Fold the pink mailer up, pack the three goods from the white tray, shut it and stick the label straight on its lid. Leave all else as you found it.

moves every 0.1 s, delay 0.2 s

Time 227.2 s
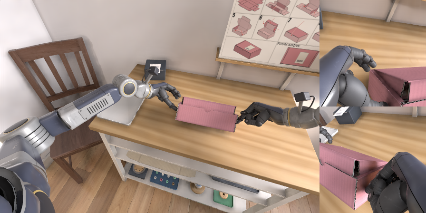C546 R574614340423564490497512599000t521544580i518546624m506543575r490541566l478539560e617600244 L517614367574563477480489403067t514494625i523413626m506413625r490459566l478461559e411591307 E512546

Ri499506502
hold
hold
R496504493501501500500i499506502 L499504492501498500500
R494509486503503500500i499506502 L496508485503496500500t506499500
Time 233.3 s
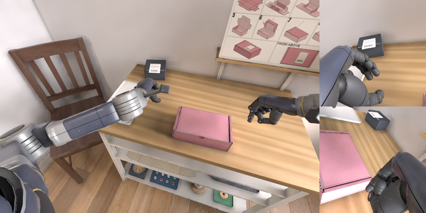C546 R583606336473596504450483585000t521544580i517548624m506543575r490541566l478539560e622591243 L497606370539583540520535408024t516473624i523434625m506434625r490459566l479461559e409593304 E512546

L495508536515500511500e507496507
L494508537515500511500e510499507
R499500499 L495508538515500511500e511501507
L495509539515500511500e513502507
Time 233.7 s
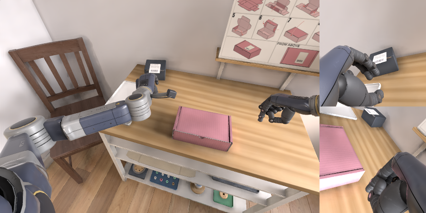C546 R590605337473596503449483585000t521544580i517548624m506543575r490541566l478539560e623590243 L495608385522578559515557419025t515473624i524433625m506433625r490459566l479461559e413591308 E512546

L496510540515500511500e516503508
L496512542514501510500e520503509
L497516545510501507500e525502511
L499518543506500504500e530501512
